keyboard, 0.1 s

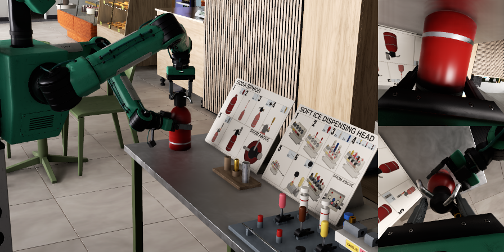R -27 603 2328, 0 100 0, -99 0 -13, 62. L -21 722 2335, 77 26 59, -61 0 79, 89. Base. Camera 1624, 0 30 95, 100 -1 0

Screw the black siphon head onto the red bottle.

R> z6 L> x10
